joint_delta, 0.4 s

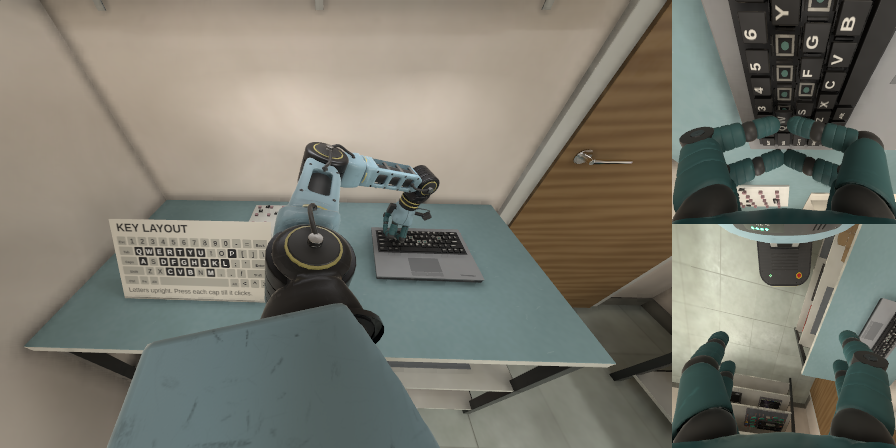R joints 144 19 -89 95 144 -101 -8, 285 -6 1236, 0 0 -100, 0 100 0, 112, tips 19 -66 131, 19 66 131, -19 66 131, -19 -66 131. L joints 78 82 -96 78 -93 87 -108, 362 570 831, -27 7 -96, -26 -97 0, 5, tips 19 10 109, 19 -11 109, -19 -7 108, -19 6 108. Torso joints 668. Base. Head 77 42. Camera 71 84 1375, 16 72 -68, 98 -22 0

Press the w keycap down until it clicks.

L492496497497501489501499t500501500i500499500m500498500r500502500 B500500500 E500500
